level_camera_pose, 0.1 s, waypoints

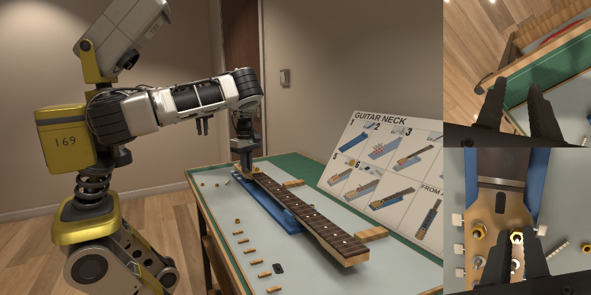R 71 328 902, 0 100 0, -81 0 -59, 14. L -109 238 1205, 0 100 1, 88 0 -48, 25. Base. Camera 402, -2 26 97, 100 8 0
R518582476500600500419500441014 L473559551500600501588500452025 B500500500

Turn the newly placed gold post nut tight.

R518582476500600500419500441000 L473560551500600501587500451025
